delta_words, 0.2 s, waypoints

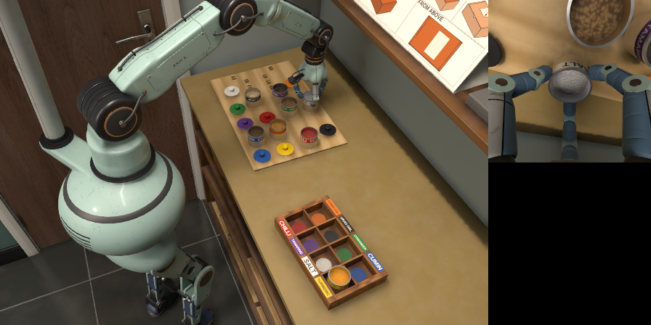R 185 1033 1194, 0 100 0, -12 0 99, 49, tips 0 -32 146, 29 17 147, -29 17 146. Base. Camera 1090, -3 75 66, 100 4 0

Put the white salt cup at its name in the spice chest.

R up 1 close 16t500516494i479488491m521488491 B500500500
